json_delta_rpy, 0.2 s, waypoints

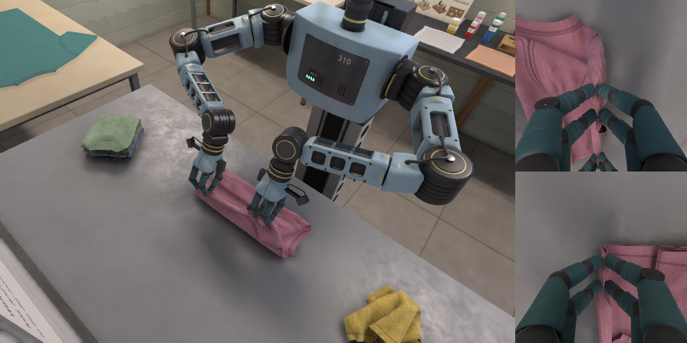R 496 -125 49, 30 0 -95, -95 0 -30, 0, tips 18 -4 131, 19 11 131, -19 10 131, -19 -5 132. L 483 86 101, 30 0 -95, 95 0 30, 0, tips 19 2 130, 19 -13 130, -19 -11 131, -19 4 132. Base. Camera 888 328 787, -56 -38 -74, -64 77 9

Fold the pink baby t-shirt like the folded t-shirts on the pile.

{"right": {"position": {"x": -9.8, "y": -0.3, "z": -2.8}, "rotation": {"roll": -0.3, "pitch": -4.0, "yaw": 0.0}, "thumb": {"thumb_x": 0.0, "thumb_y": 38.1, "thumb_z": -35.0}, "index": {"index_x": 0.0, "index_y": -50.9, "index_z": -56.5}, "middle": {"middle_x": 0.0, "middle_y": -50.8, "middle_z": -56.8}, "ring": {"ring_x": 0.0, "ring_y": 48.8, "ring_z": -60.9}}, "left": {"position": {"x": -23.7, "y": -0.1, "z": -8.4}, "rotation": {"roll": 0.1, "pitch": -1.2, "yaw": 0.0}, "grip": 0.01, "thumb": {"thumb_x": 0.1, "thumb_y": -36.3, "thumb_z": -34.0}, "index": {"index_x": 0.0, "index_y": 50.4, "index_z": -52.6}, "middle": {"middle_x": 0.0, "middle_y": 51.6, "middle_z": -56.9}, "ring": {"ring_x": 0.0, "ring_y": -48.7, "ring_z": -61.8}}, "base": {"forward": 0.5, "left": -0.3, "turn_left": 0.0}}
